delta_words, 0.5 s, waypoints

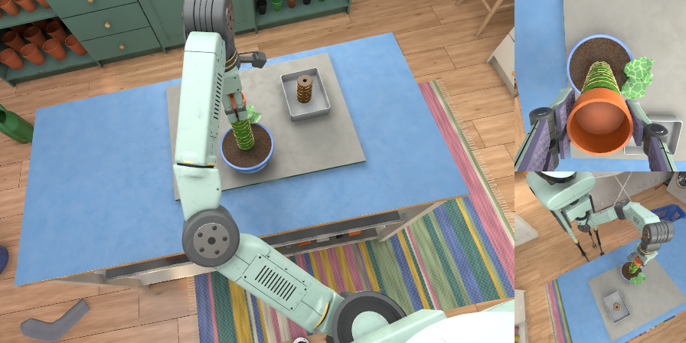R -116 608 429, 0 100 0, -20 0 98, 52. Base. Camera 899, -9 92 38, 99 10 0

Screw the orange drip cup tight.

R cw 70 close 5 B500500500
